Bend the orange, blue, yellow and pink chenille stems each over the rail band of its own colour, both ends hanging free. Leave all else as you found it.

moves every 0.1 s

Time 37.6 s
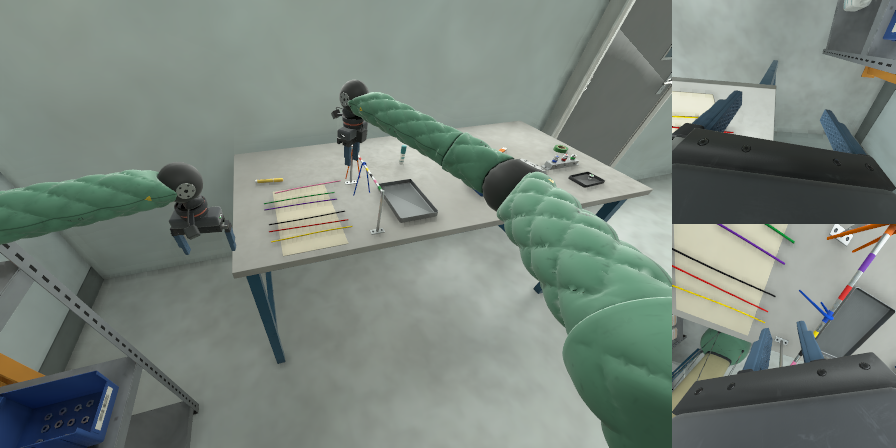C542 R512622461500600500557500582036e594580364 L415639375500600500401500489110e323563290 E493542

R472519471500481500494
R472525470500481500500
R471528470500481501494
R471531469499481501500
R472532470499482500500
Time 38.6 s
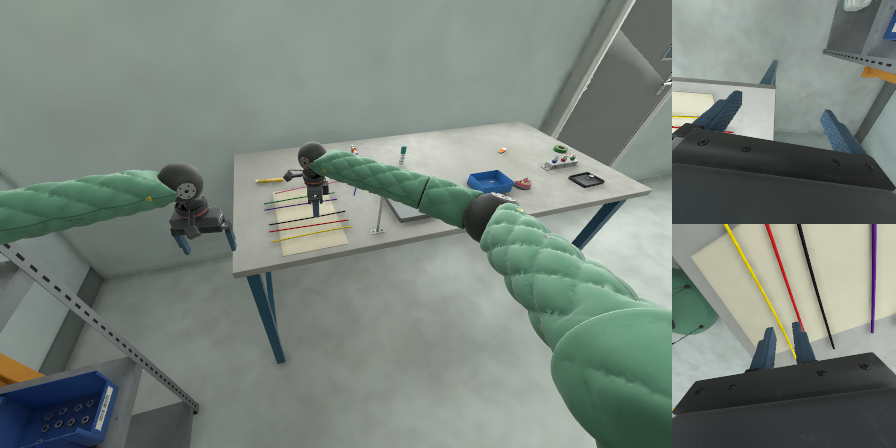C542 R482657432500600500489500599024e588599361 L415639375500600500401500489110e323563291 E493542

R483526480500482500500
R485522483500487500500
R489518487500492501500
R495509493
R499503497500499500500
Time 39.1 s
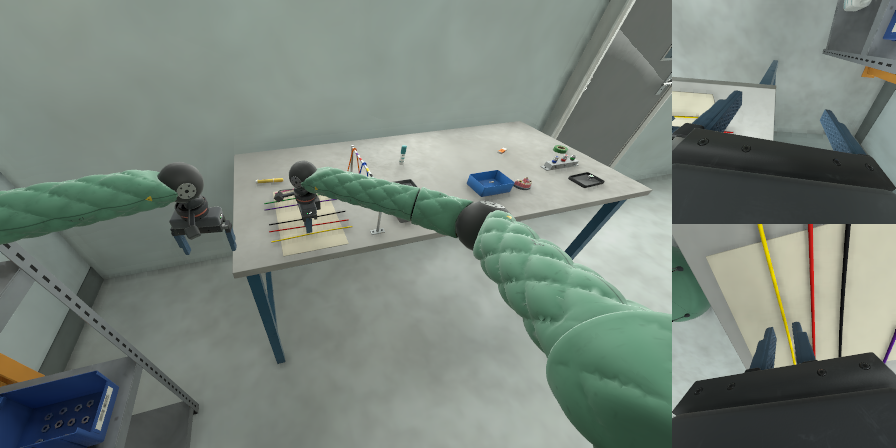C542 R476666426500600500472500596024e585604360 L415639375500600500401500489110e323563291 E493542

hold
hold
hold
R501507499
R501516500
R501517500
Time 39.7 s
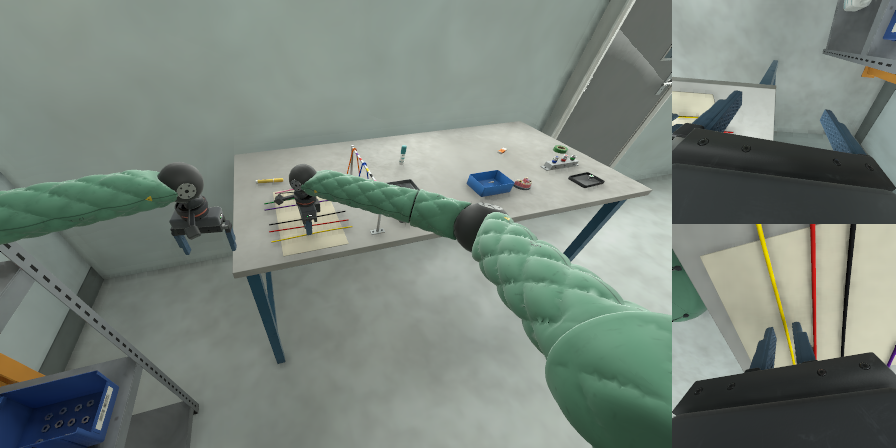C542 R476670426500600500471500596024e584605359 L415639375500600500401500489110e323563291 E493542

R501512500
R501507499
R501503498
hold
hold
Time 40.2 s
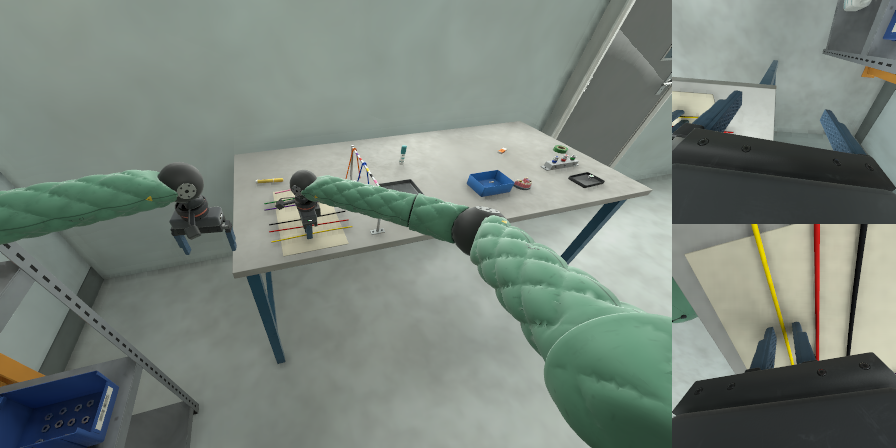C542 R476674426500600500472500596023e583607359 L415639375500600500401500489110e323563291 E493542

R501499499500500500476
hold
hold
hold
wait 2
R505486502
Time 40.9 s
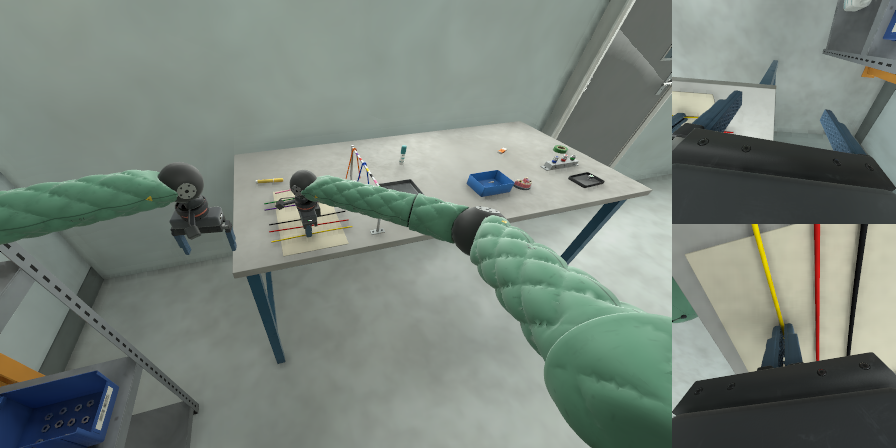C542 R476674426500600500472500596004e583607359 L415639375500600500401500489110e323564291 E493542

R509472506
R515463515
R520463523500501500500
R522466529
R522468532500501500500
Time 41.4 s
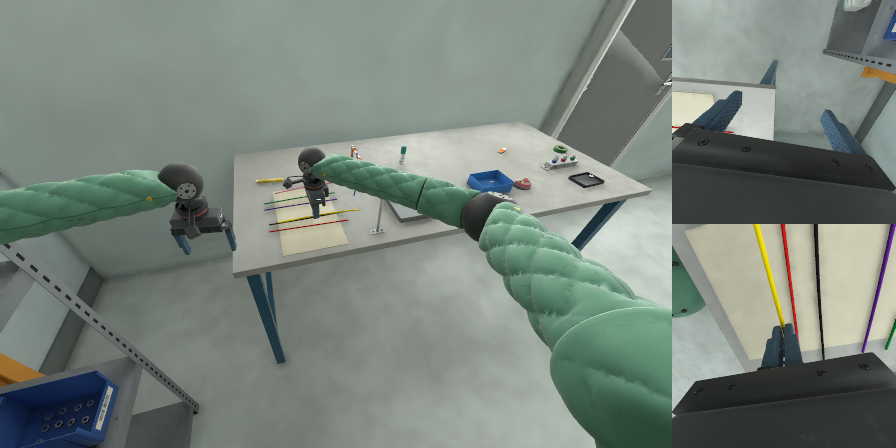C542 R484658436500600500472500596004e587598362 L415639375500600500401500489110e323563291 E493542

R523471534500501500500
R523471534
R524471532500501500500
R524469530
R522471522
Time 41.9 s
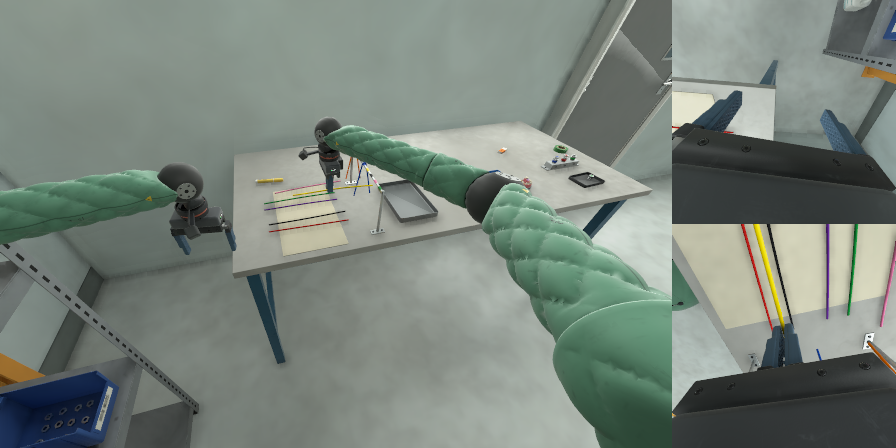C542 R496643454500600499474501597004e587587364 L415639375500600500401500489110e323563291 E493542

R519474515e492490504
R512485506e492498502
hold
R501498499
hold
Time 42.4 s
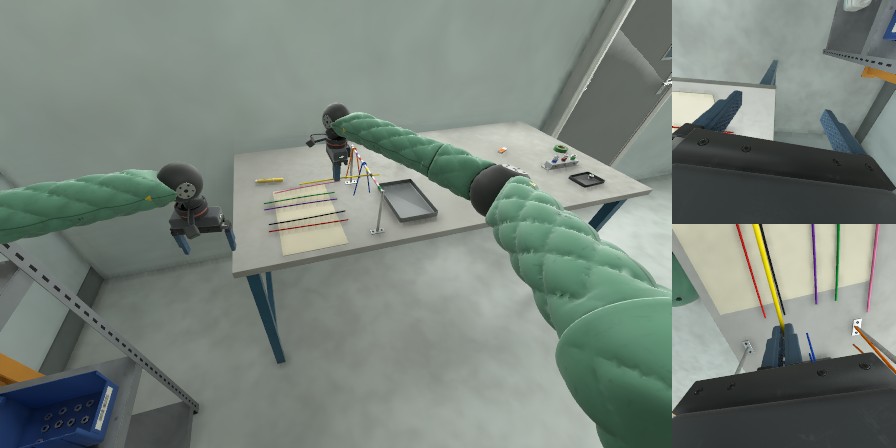C542 R501636458500600500474500597004e588584365 L415639375500600500401500489110e323563291 E493542

hold
hold
R512485501
R523471504
R527460506
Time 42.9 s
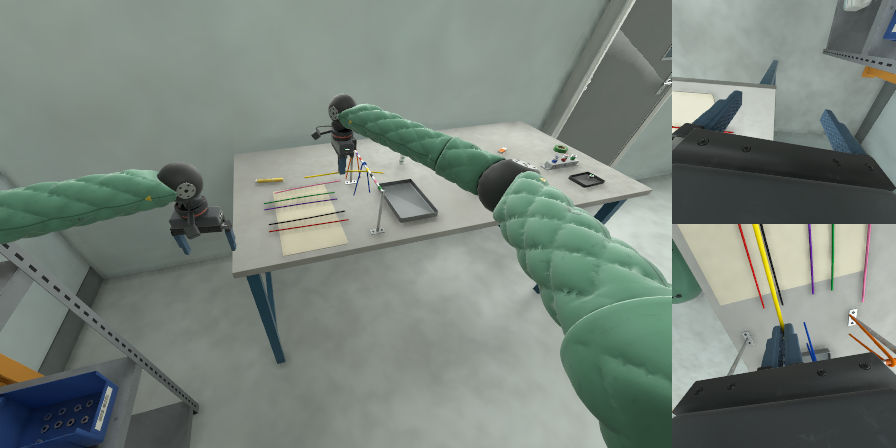C542 R507628459500600500474500597004e592581365 L415639375500600500401500489110e323563290 E493542

R524457505
R521452504
R516452503
R513450502
R512449502
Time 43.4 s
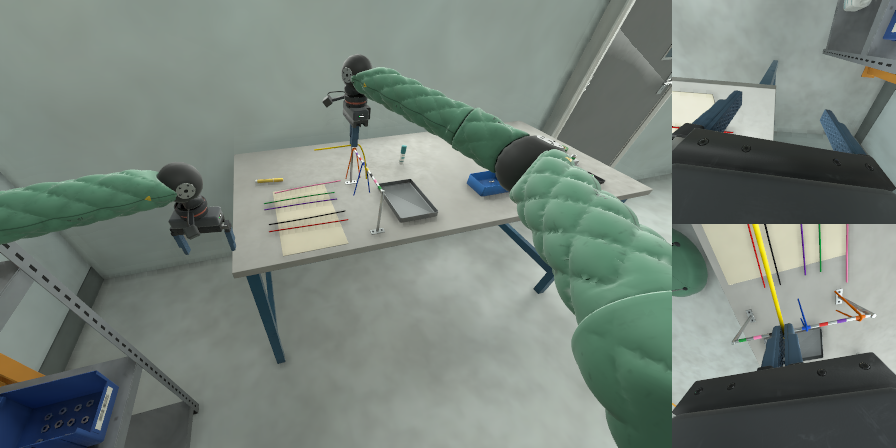C542 R516603462500600500474500597004e597569365 L415639375500600500401500489110e323563290 E493542

R515452502
R518461503
R520493504
R518529504
R514548503
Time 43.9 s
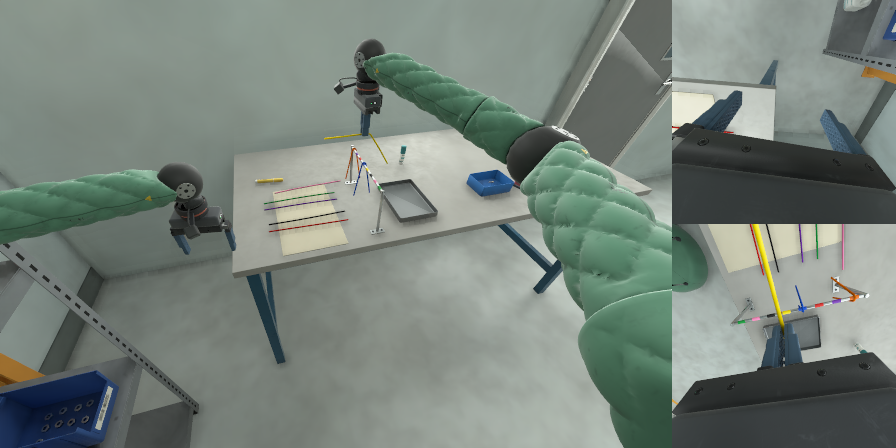C542 R523597464500600500474500597004e601564365 L415639375500600500401500489110e323563291 E493542

R509549501
R505548499e491530499
R504543499e490527499
R502538498
R502528499
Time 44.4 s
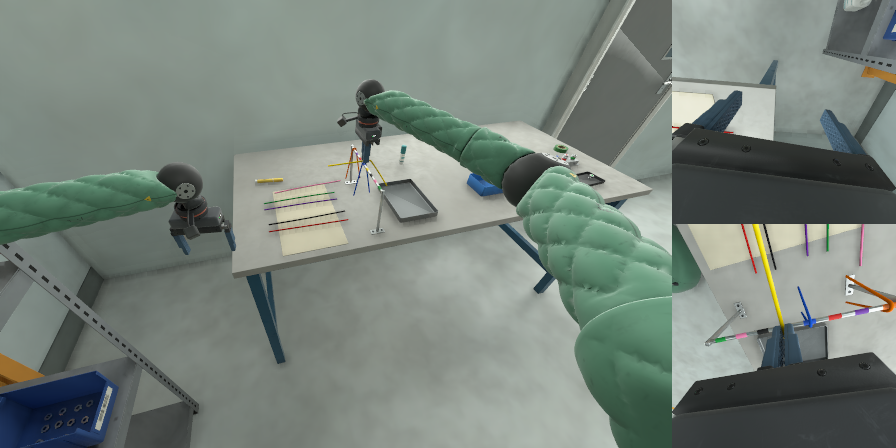C542 R526623465500600500474500597004e602576363 L415639375500600500401500489110e323563290 E493542

R501514499
R501504499
hold
hold
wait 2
R501503498
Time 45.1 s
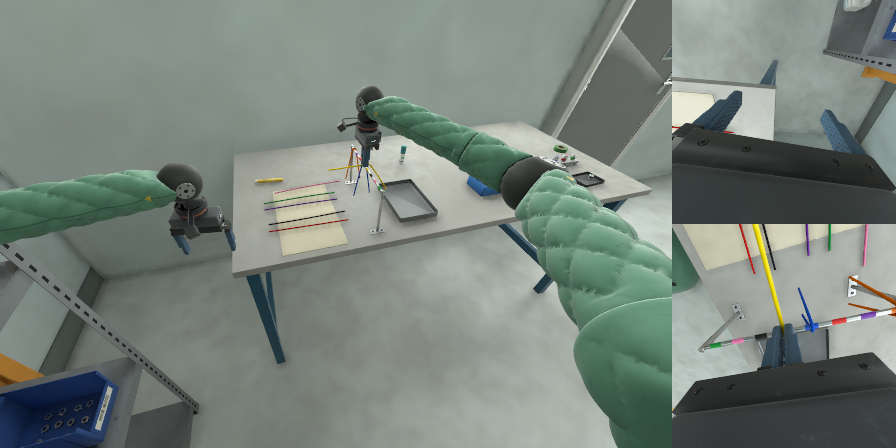C542 R526626465500600500474500597004e602578362 L415639375500600500401500489110e323563290 E493542

R501508498
R501508499
R501503499500500500510
R501500499500500500509
hold
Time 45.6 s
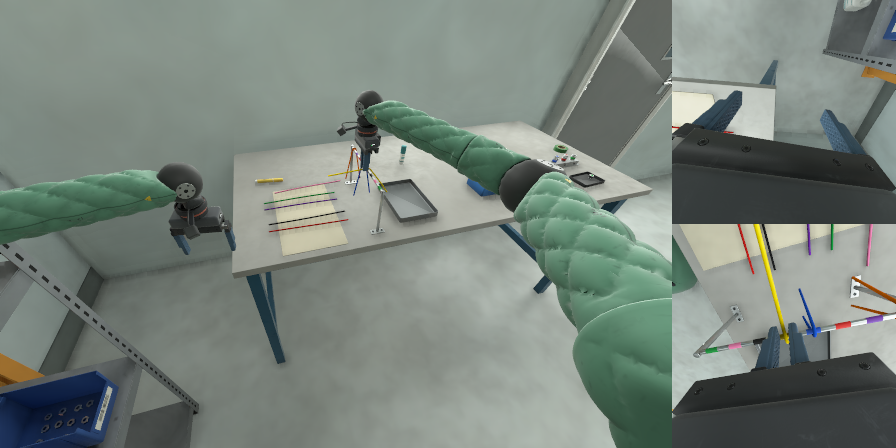C542 R526629465501600500474501597014e602579362 L415639375500600500401500489110e323563290 E493542

hold
hold
hold
hold
hold
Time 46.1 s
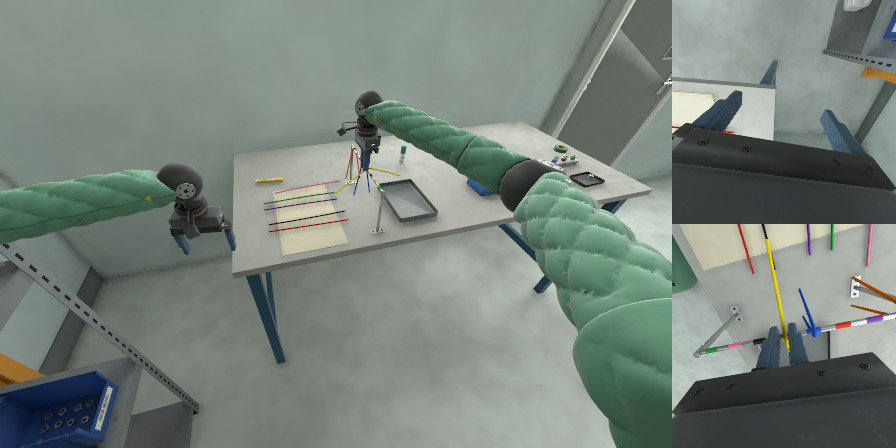C542 R526629465501600500474501597013e602579362 L415639375500600500401500489110e323563290 E493542

R504494499500508500500
R508491500500515500500
R509492501501518500500
R508495500501521500509
R505497500500534501500
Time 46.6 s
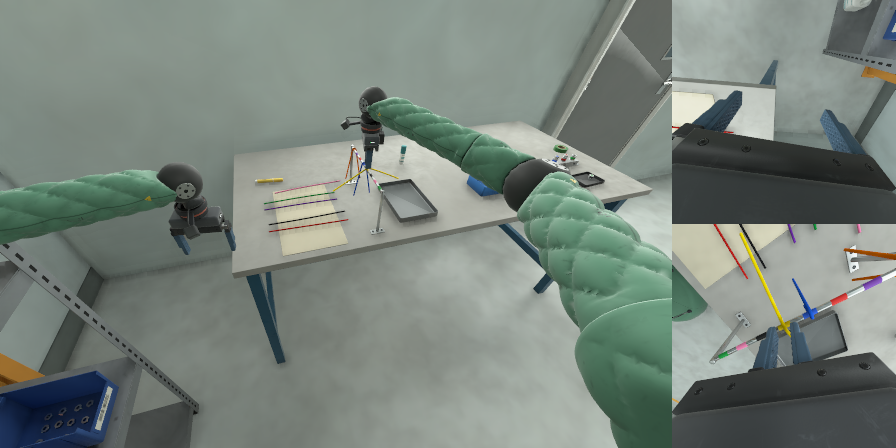C542 R529626465501600500507500600022e603579362 L415639375500600500401500489110e323563290 E493542

R502498499500548501514
R501499499500554500500
R501499499500555500508
R501499499500555500500
R501500498500551500500
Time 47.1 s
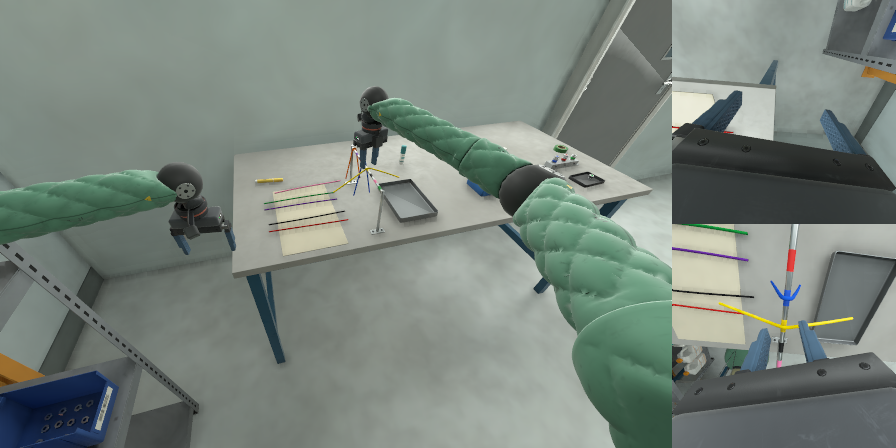C542 R529627466500600500588500548040e602582361 L415639375500600500401500489110e323563290 E493542

R501506498500535500500
R501514499500516500495e485513501
R501521499500505500500
R501522499500501500485
R502520499
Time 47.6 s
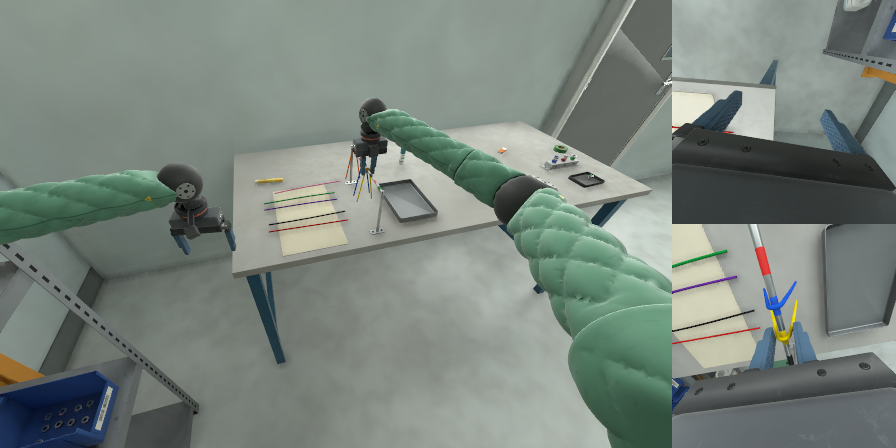C542 R529636466500600499597500525025e601588361 L415639375500600500401500489110e323563290 E493542

R501517498500500500497
R501509499501500500490
R501503499
R502501498500500500508
hold
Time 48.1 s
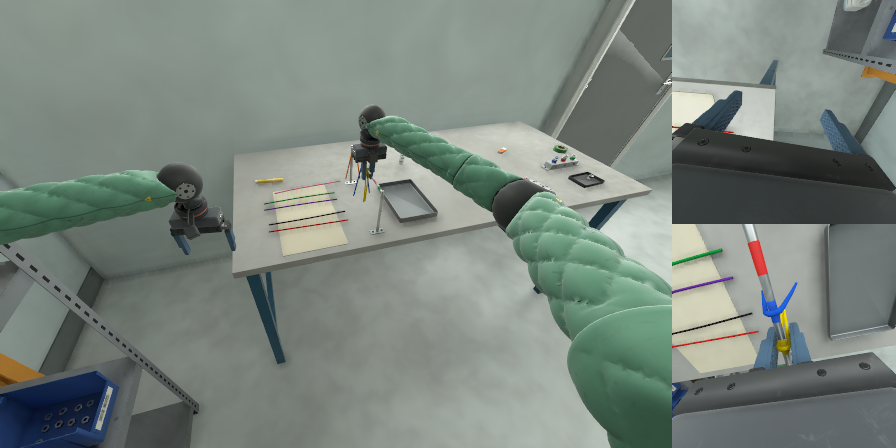C542 R529640466500600500597500525017e601590360 L415639375500600500401500489110e323563291 E493542

R501500499
hold
hold
hold
R501498498500500500523
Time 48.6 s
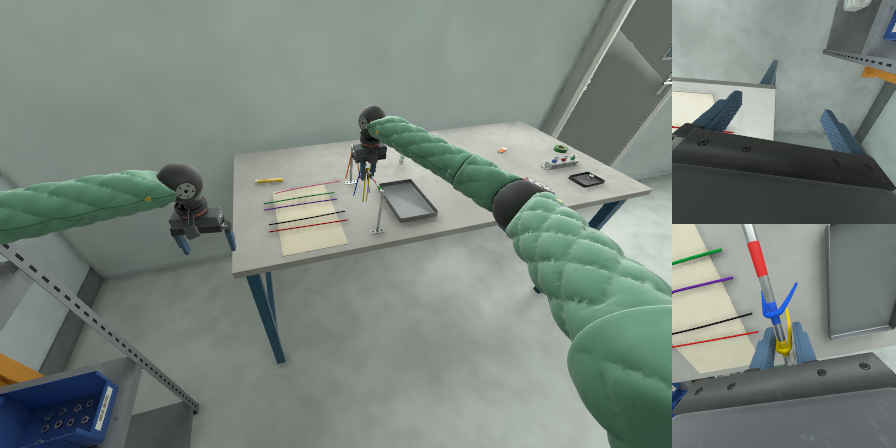C542 R529640465500600500597500525035e601590360 L415639375500600500401500489110e323563290 E493542

hold
hold
hold
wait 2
E504498
E524490
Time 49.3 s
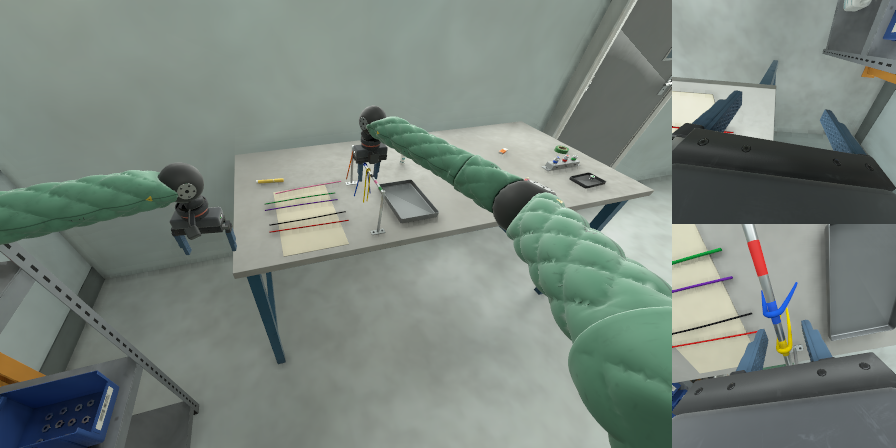C542 R530640465500600500597500525048e601590360 L415639375500600500401500489110e323563291 E493542

E554477
E584465
E600459
E595461
R501498499 E569471
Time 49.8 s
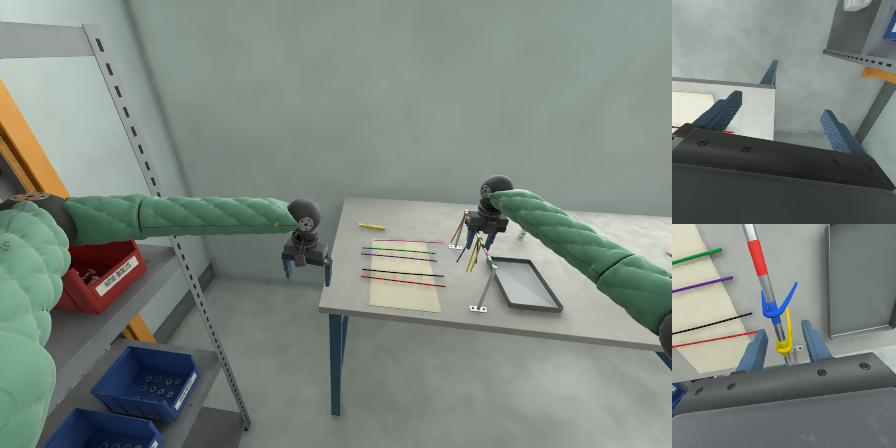C532 R628644428500600499598500481048e648594302 L487643396500600500405500533110e367568359 E519531

hold
hold
hold
hold
hold
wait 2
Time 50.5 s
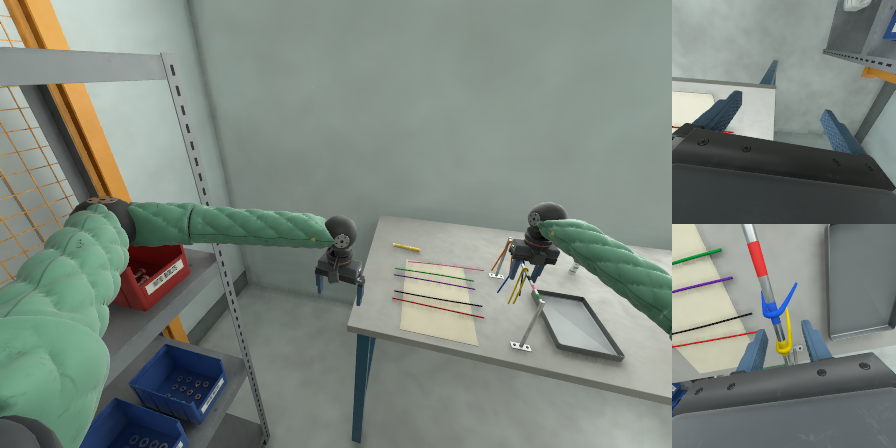C529 R646645415500600499596500473048e654595288 L502644396500600500409500541110e379569370 E524529

Le506496504
Le509486506
Le511479507
Re491501509 Le511479507
Re491501509 Le511480506
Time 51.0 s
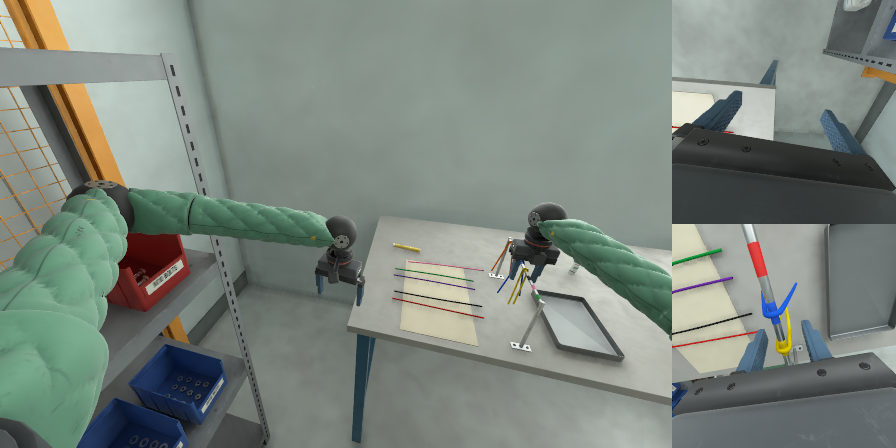C529 R646645415500600499596500473048e654595288 L502644396500600500409500541110e380560371 E524529

Le512480506
Le512477506
Le514478506
Le515478506
Le516479506
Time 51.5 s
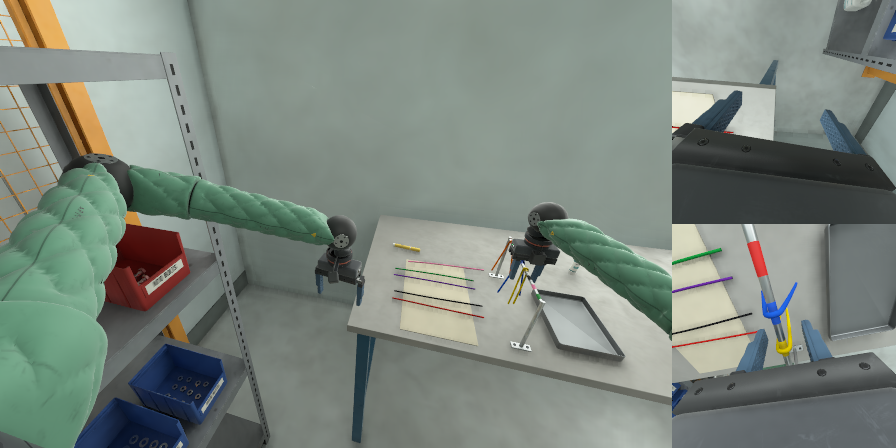C529 R646645415500600499596500473048e654595288 L502644396500600500409500541110e384547372 E524529

Le518478506
Le517477505
Le519477505
Le518482505
hold
